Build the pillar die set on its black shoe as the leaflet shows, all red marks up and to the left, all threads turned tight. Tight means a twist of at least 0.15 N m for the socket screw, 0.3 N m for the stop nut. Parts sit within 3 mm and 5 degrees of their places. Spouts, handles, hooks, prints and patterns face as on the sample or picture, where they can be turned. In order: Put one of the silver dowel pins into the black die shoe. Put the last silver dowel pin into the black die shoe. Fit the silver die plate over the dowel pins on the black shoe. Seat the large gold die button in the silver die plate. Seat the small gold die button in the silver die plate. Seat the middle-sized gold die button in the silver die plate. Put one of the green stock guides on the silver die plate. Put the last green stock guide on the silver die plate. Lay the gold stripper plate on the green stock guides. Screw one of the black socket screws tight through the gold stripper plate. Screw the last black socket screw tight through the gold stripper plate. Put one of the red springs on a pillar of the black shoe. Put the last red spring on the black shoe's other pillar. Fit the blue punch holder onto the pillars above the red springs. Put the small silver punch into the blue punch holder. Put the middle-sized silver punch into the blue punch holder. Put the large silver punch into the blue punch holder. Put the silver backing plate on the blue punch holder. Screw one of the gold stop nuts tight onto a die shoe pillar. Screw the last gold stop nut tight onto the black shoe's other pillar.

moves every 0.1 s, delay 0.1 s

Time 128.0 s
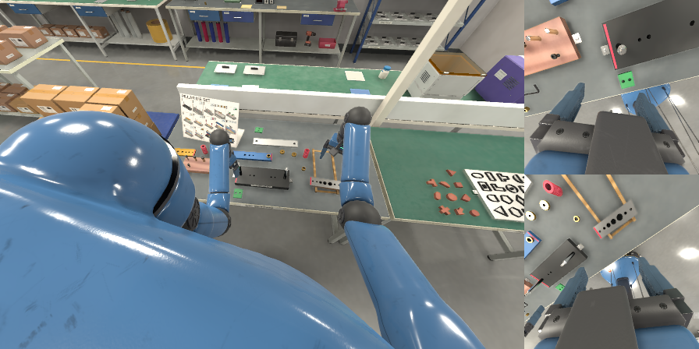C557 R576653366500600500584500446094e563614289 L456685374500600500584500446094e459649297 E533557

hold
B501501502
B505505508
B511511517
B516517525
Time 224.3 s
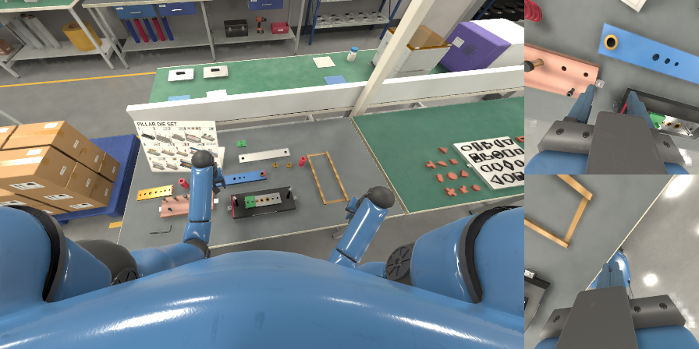C560 R594690307500600501582500443005e550652243 L445690342500600500596500528061e445650264 E500560

B515492425
B516491423
B516491423
B515491425
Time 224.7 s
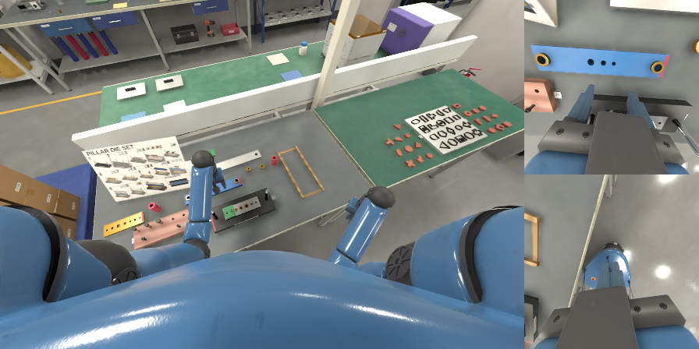C560 R594690307500600501582500443005e550652243 L445690342500600500596500528061e445650264 E500560

B515492427
B514493431
B513494437
B511494445
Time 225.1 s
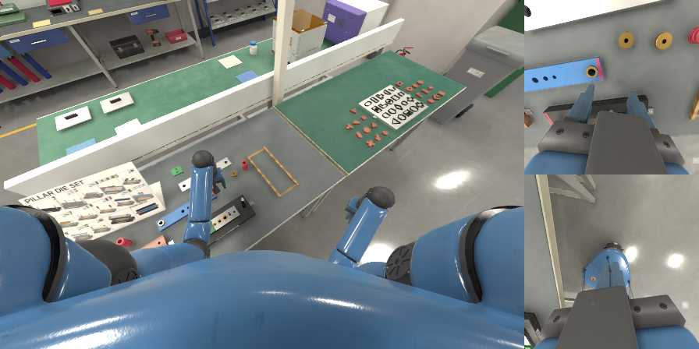C560 R594690307500600501582501443005e550652243 L445690342500600500596500528061e445650264 E500560

B510495453
B508496463
B506497473
B503498483
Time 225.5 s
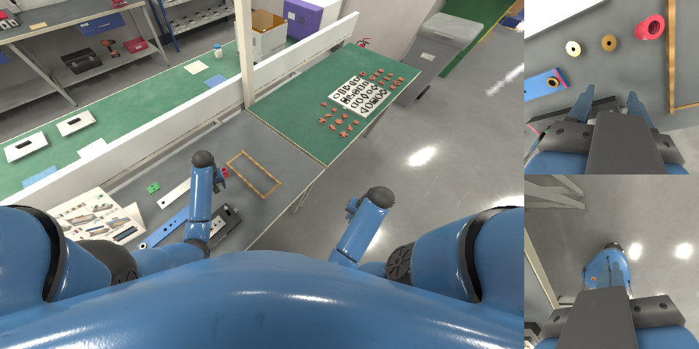C560 R594690307500600501582501443005e550652243 L445690342500600500596500528061e445650264 E500560

hold
hold
hold
hold
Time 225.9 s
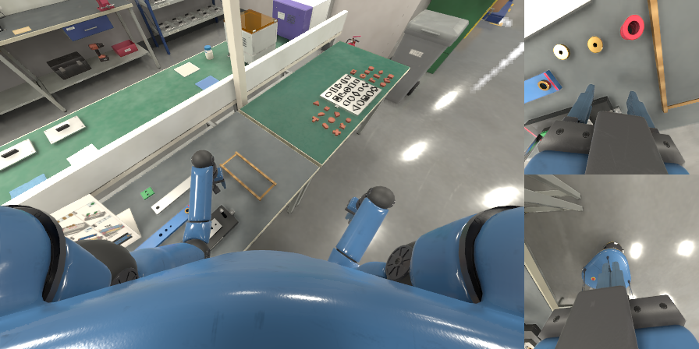C560 R594690307500600501582501443005e550652243 L445690342500600500596500528061e445650264 E500560

hold
L500499500500500500509
L497495500500499500500
L492490500500498500500
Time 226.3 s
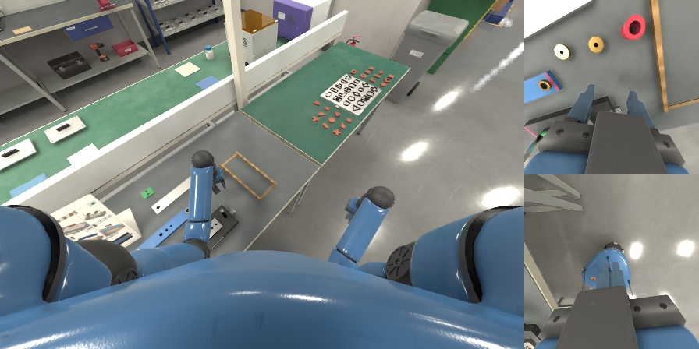C560 R594690307500600501582500443005e550652243 L445690342500600500596500528061e445650264 E500560

L480489500500497500500
L468491501500496500500
L457495502500494500500
L449498502500493500500
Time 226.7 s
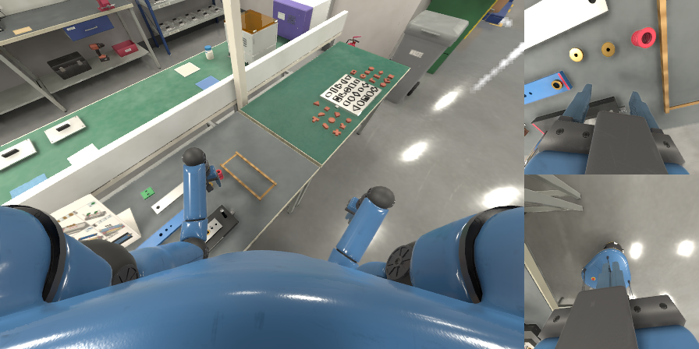C560 R594690307500600501582501443005e550652243 L436685342500600500595500532070e443650266 E500560

L444501501500493501500
L443504501500493501500
L443506502500492501500
L443507502500492500500
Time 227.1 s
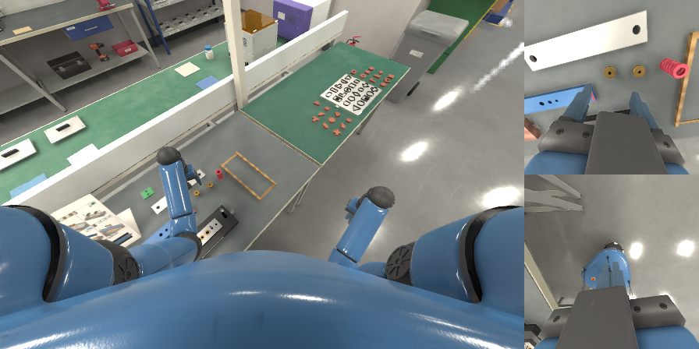C560 R594690307500600501582501443005e550652243 L409686343501600500590500543070e435648271 E500560

L443508502500492500500
L443508501500492501500
L443509502500493501500
L443510502500493501500
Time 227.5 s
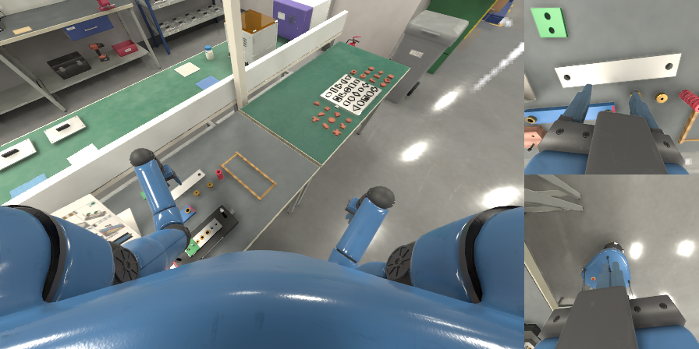C560 R594690307500600501582501443005e550652243 L387689343501600500585499553070e428645276 E500560

L444511502500492501500
L445512502500492501500
L450513502500493501500
L458514501501494501500
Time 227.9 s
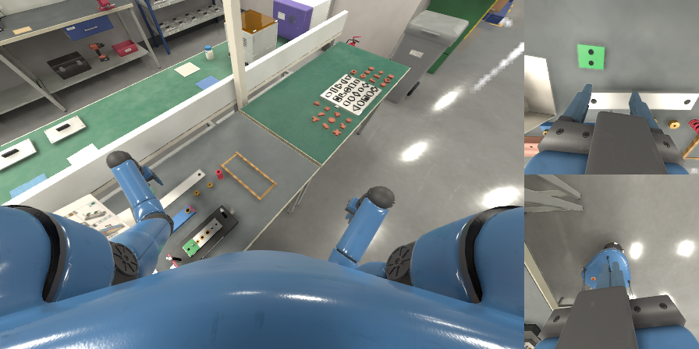C560 R594690307500600501582501443005e550652243 L362694343501600499578500562070e414638283 E500560

L473514501501496501500
L486512501500498501500
L495506501500499501500
hold
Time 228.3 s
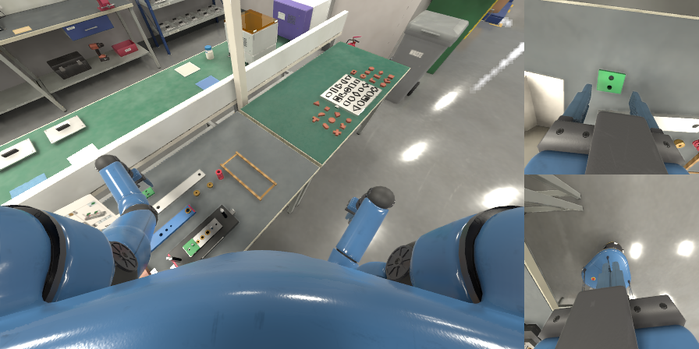C560 R595690307500600501582500443005e550652243 L349700344501600500574500567070e405632287 E500560

hold
L500500500
hold
hold
L499505500
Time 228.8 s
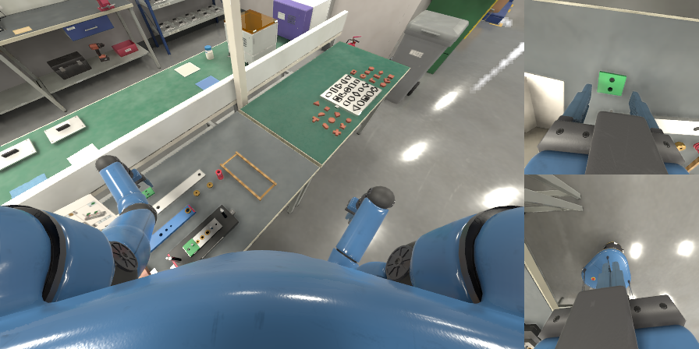C560 R594690307500600501582500443005e550652243 L349701344500600500574500568070e405632287 E500560

L499511500
L499515500
L499518500
L500517500
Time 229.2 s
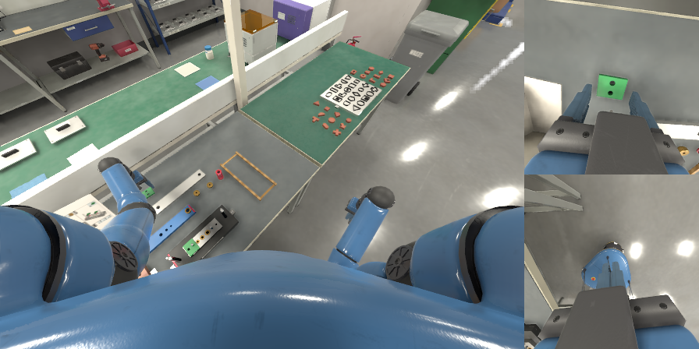C560 R594690307500600501582500443005e550652243 L348705344500600500574500568070e404631288 E500560

L500512500
L500506500
hold
hold
